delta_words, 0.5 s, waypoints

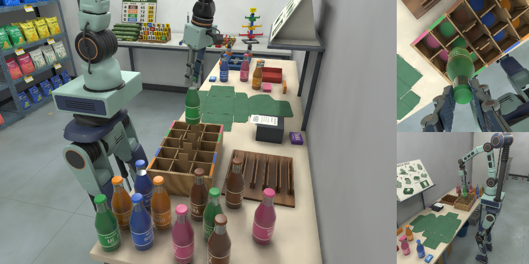R -21 333 911, -17 98 12, -57 0 -82, 26. Base. Camera 655, 0 52 86, 100 0 0

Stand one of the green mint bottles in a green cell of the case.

R right 1 down 78 near 3 tipaway 0 close 12 B500500500
